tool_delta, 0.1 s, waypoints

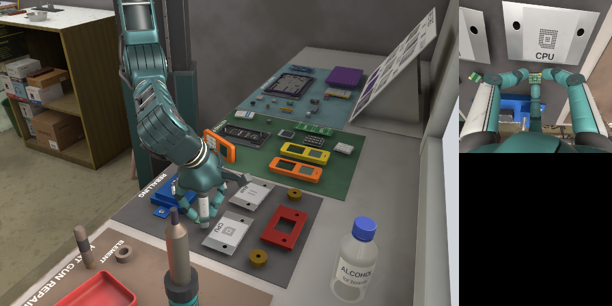R -56 503 552, 0 100 0, -78 0 -63, 27, tips 0 -22 152, 19 11 152, -19 11 152. Base. Camera 518, 0 53 85, 100 0 0

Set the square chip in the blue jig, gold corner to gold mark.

R500500501500500500495t500504500i497499500m503498500 B500500500
